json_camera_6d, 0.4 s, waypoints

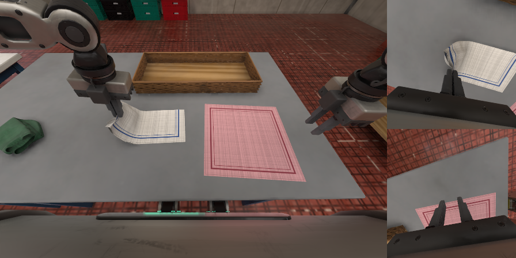R 347 -10 369, 0 56 83, -6 83 -56, 29. L -220 -49 374, -16 56 81, 99 4 17, 2. Base. Head 0 56. Camera 1173, 0 -56 -83
{"right": {"position": [0.347, -0.010, 0.369], "rotation": [0.998, 0.046, -0.037, -0.058, 0.828, -0.558], "gripper": 0.029}, "left": {"position": [-0.220, -0.049, 0.374], "rotation": [-0.058, -0.827, 0.559, 0.985, 0.043, 0.166], "gripper": 0.002}, "base": [0.000, 0.000, 0.000], "head": [0.000, 0.977]}

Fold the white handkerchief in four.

{"right": {"position": [0.348, -0.010, 0.370], "rotation": [0.998, 0.046, -0.035, -0.058, 0.827, -0.559], "gripper": 0.029}, "left": {"position": [-0.139, -0.056, 0.371], "rotation": [-0.056, -0.827, 0.559, 0.943, 0.140, 0.302], "gripper": 0.000}, "base": [0.000, 0.000, 0.000], "head": [0.000, 0.975]}
